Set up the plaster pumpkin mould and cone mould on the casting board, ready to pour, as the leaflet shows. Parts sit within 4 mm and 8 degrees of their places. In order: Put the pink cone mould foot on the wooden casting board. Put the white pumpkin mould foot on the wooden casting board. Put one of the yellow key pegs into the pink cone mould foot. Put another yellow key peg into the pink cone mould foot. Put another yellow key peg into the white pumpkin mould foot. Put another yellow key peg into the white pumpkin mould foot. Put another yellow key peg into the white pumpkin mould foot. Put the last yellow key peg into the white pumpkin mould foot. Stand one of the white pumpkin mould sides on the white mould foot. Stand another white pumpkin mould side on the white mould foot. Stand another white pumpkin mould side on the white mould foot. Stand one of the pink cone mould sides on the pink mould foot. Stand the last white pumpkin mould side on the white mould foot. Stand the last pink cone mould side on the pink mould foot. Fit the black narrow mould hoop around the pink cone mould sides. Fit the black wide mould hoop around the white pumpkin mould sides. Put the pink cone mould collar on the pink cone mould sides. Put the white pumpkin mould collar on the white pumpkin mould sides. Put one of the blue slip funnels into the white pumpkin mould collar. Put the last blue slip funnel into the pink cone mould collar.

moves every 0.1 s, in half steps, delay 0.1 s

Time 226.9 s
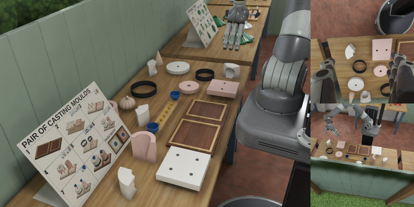C533 R597636600500600500451500413152t500408676i530590678m500590678r470590678e628540510

hold
R500496500
R500488500e500488500
R500476500e500476500
R500466500e500466500
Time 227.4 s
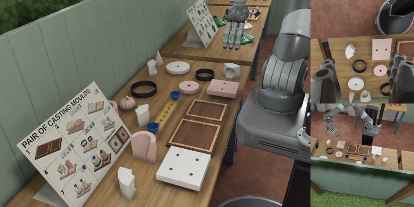C533 R597633600500600500451500413152t500408676i530590678m500590678r470590678e628538510

R500458498e500460498
R500450500e498456498
R500450500e498456498
R500456500e500458500
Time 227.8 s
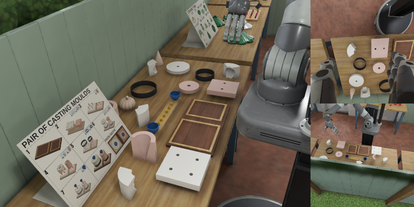C533 R598623600500600500451500413152t500408676i530590678m500590678r470590678e628528509

R500460500e500460500
R500460500e500460500
R500458500e500460500
R500462500e500460500
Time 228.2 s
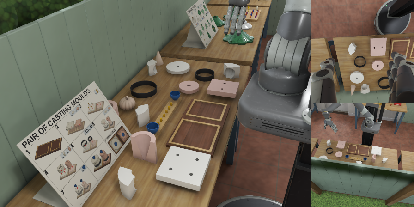C533 R598613600500600500451500413152t500408676i530590678m500590678r470590678e628519509

R500462500e500460500
R500460500e500460500
R500460500e500460500
R500462498e502460500
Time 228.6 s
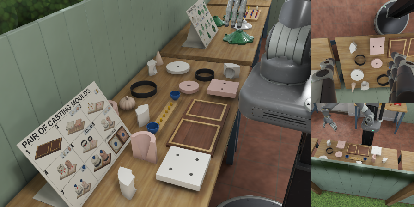C533 R598605600500600500451500413152t500408676i530590678m500590678r470590678e628511509

R500460498e500460500
R500462500e500462500
R498462500e500462502
R498460500e500460500
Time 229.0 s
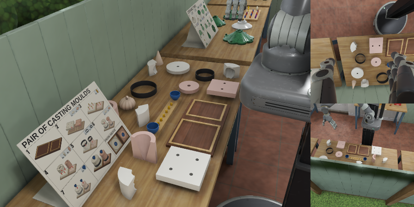C533 R597596600500600500451500413152t500408676i530590678m500590678r470590678e628502509

R500460500e500460500
R500466500e502462502
R500476500e502468504
R500488500e502482502
